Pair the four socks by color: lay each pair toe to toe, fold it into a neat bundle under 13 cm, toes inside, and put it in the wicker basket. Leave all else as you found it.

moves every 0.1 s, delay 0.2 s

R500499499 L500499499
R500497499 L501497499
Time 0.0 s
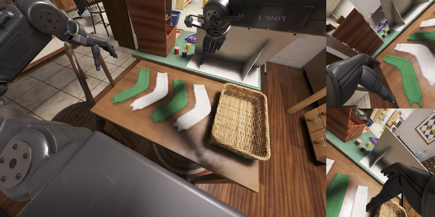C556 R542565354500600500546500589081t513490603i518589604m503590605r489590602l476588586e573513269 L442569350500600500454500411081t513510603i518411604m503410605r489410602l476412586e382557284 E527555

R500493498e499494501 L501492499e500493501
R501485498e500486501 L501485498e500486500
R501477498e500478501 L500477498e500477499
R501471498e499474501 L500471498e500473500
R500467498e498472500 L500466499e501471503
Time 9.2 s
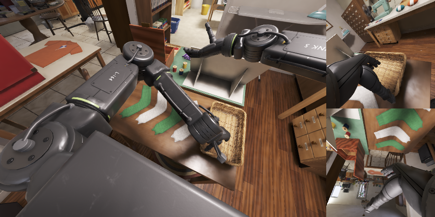C556 R532553362450476583447584492081t513490603i518589604m503590605r489590602l476588586e599532261 L553617281506599486410500457081t513510603i518411604m503410605r489410602l476412586e478556330 E527555

R587569487440561593500
R576581473444559584500
R563587461448557574500
R550586452451553563500e515520477 Le500500500
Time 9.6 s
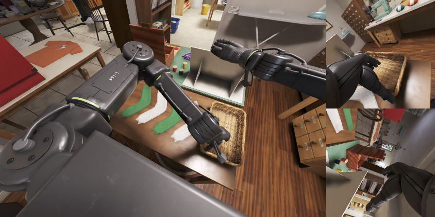C556 R569573364525545586411476538081t513490603i518589604m503590605r489590602l476588586e609543252 L553617281506599486410500457081t513510603i518411604m503410605r489410602l476412586e477556330 E527555

R537580447455548552500e512516480
R527569447460542541500e509510484
R517555451467535531500e507508488
R510541460474527522500 L499500499
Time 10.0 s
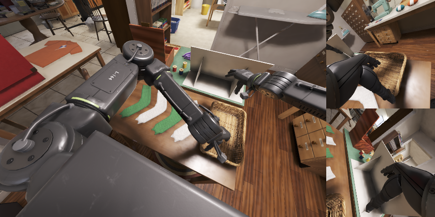C556 R586603347507595532478470593081t513490603i518589604m503590605r489590602l476588586e615551244 L553617281506599486410500457081t513510603i518411604m503410605r489410602l476412586e477556330 E527555

R505527471482518514500
R502513484489509507500
R500505493
hold
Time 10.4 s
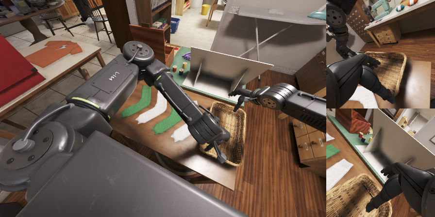C556 R589617333486599504513497599081t513490603i518589604m503590605r489590602l476588586e617554240 L553617281506599486410500457081t513510603i518411604m503410605r489410602l476412586e478556330 E527555

R498499499500500500500
hold
hold
R499499500 B500504502
B500514505
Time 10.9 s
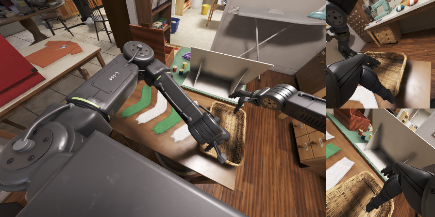C556 R589618332485599502514500599081t513490603i518589604m503590605r489590602l476588586e617554239 L553617281506599486410500457081t513510603i518411604m503410605r489410602l476412586e478556330 E527555

B501528511
B501541516
B501552521
B501560524
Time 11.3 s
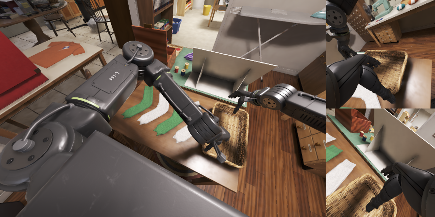C555 R588618333484599502514500599081t513490603i518589604m503590605r489590602l476588586e615554241 L552618281506599487410499457081t513510603i518411604m503410605r489410602l476412586e475556331 E527555

B502565525
B501565525
B501562525
B501555523
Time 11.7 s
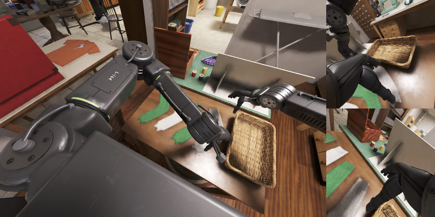C556 R588618332485599502514500599081t513490603i518589604m503590605r489590602l476588586e614554243 L553617281506599486410500457081t513510603i518411604m503410605r489410602l476412586e473556332 E527555

B501546519
B501534513
B501521508
hold
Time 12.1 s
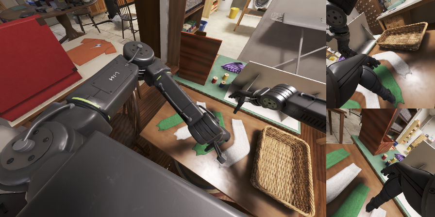C556 R589617332485599502514500599081t513490603i518589604m503590605r489590602l476588586e618554239 L554617280507599486410500457081t513510603i518411604m503410605r489410602l476412586e479556329 E527555

hold
hold
hold
hold
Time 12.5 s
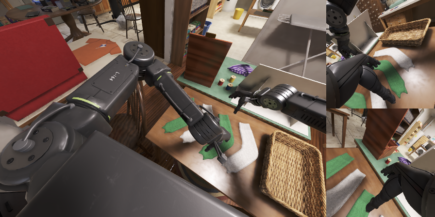C556 R589618332485599502514500599081t513490603i518589604m503590605r489590602l476588586e618554239 L554617280506599486410500457081t513510603i518411604m503410605r489410602l476412586e479556329 E527555

hold
hold
hold
hold
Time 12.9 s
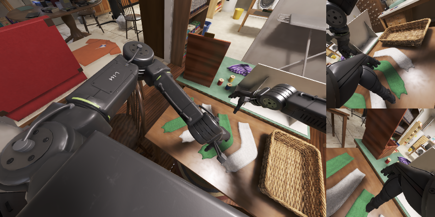C556 R589618332485599502514500599081t513490603i518589604m503590605r489590602l476588586e617554240 L553617281506599486410500457081t513510603i518411604m503410605r489410602l476412586e478556330 E527555

E487501
E461503
E425506
E393509
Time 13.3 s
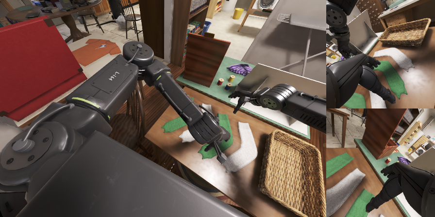C556 R588618333485599502513500599081t513490603i518589604m503590605r489590602l476588586e617554240 L553617281506599487410500457081t513510603i518411604m503410605r489410602l476412586e477556330 E526555

E370510
E363511
E371510
E395508
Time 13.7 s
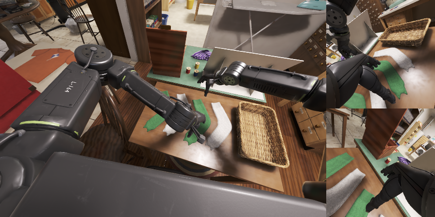C557 R554617355485599497484500599081t513490603i518589604m503590605r489590602l476588586e609554275 L535617295510599489426500432081t513510603i518411604m503410605r489410602l476412586e448556319 E509557

E431505
hold
hold
hold
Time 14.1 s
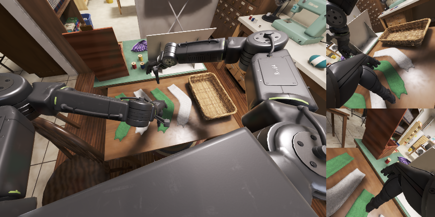C559 R480616366489599490435500576081t513490603i518589604m503590605r489590602l476588586e569553326 L496616305514599496473500404081t513510603i518411604m503410605r489410602l476412586e409555281 E478559

hold
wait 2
R500500498t500501500i500499500m500499500r500499500l500499500 L500500499t500499500i500501500m500501500r500501500l500501500
R500501498t500502501i500498501m500497500r500497500l500498501 L500501499t500498501i500502501m500503500r500503500l500502501
R500503499t500505501i500497501m500498500 L500503499t500495501i500503501m500502500
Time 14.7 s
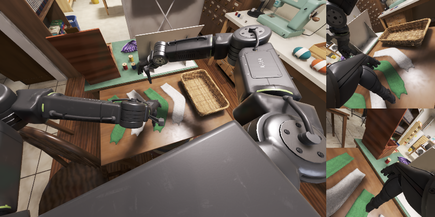C560 R473616365489599489431500572081t513490603i518589604m503590605r489590602l476588586e564553330 L492616305514599496478500403081t513510603i518411604m503410605r489410602l476412586e406555276 E475559

R500504499i500496501m500498500r500498500 L500504499i500504501m500502500r500502500
R500505499t500505501i500497501r500497500l500498501 L500506498t500495501i500503501r500503500l500502501
R500505498t500510502i500495501m500497500r500495500l500496502 L500506498t500490502i500505501m500503500r500505500l500504502
R501506498501500499500t500502500i500497500m500495500l500499501 L501506498500500501500t500498500i500503500m500505500l500501501
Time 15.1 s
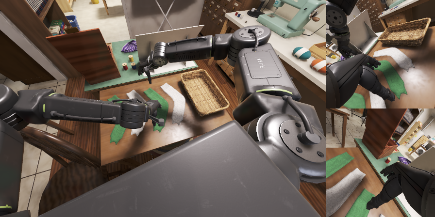C560 R474617365489599489431500572080t513494604i518586605m503587605r490587602l476586587e564553330 L492617305514599497478500403080t513506604i518414605m503413605r490413602l476414587e407555276 E475559

R501506498t500502500i500501500m500499500r500496500l500498501 L501506499t500494500i500502500m500502500r500504500l500503502
R501506498t500512501i500496501m500497501r500497500l500497502 L501506499t500485500i500506501m500504500r500503500l500503502
R500505499t500502499i500497499m500495500r500496500l500499500 L500506499t500499499i500502499m500504500r500504500l500501500
R500505499t500500499i500498499m500495500r500496500l500499500 L500506499t500502499m500505500r500504500l501504501
